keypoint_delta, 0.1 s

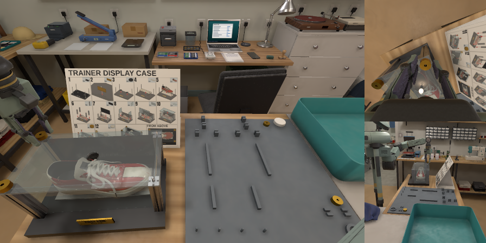R -399 341 338, 0 100 0, 39 0 92, 35. Base. Head -29 41. Camera 533, 0 66 75, 100 0 0

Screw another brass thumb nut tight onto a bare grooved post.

R499500501528500496476500504 B500500500
